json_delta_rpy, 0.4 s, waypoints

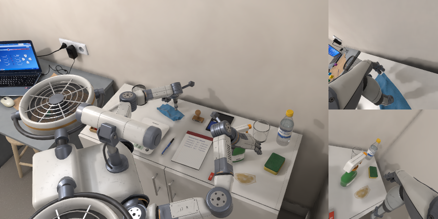R 531 9 232, 0 0 -100, 100 0 0, 96, tips 15 -12 123, 21 106 124, 4 106 125, -13 107 122, -28 104 102. L 398 586 41, 0 0 -100, 19 -98 0, 74, tips 15 -2 124, 24 -91 126, 6 -91 126, -9 -40 66, -21 -39 59. Camera 95 -703 1303, 14 70 -70, 95 -29 -10

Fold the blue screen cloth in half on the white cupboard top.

{"right": {"position": {"x": 0.1, "y": 0.0, "z": 0.1}}, "left": {"position": {"x": 0.9, "y": -1.5, "z": -24.5}, "rotation": {"roll": 0.0, "pitch": 0.0, "yaw": 3.5}, "grip": 0.78, "thumb": {"thumb_x": 0.0, "thumb_y": 0.5, "thumb_z": 0.0}, "index": {"index_x": 0.0, "index_y": -0.3, "index_z": 0.0}, "middle": {"middle_x": 0.0, "middle_y": -0.3, "middle_z": 0.0}, "ring": {"ring_x": 0.0, "ring_y": 0.0, "ring_z": 0.1}, "little": {"little_x": 0.2, "little_y": 0.0, "little_z": 0.0}}}
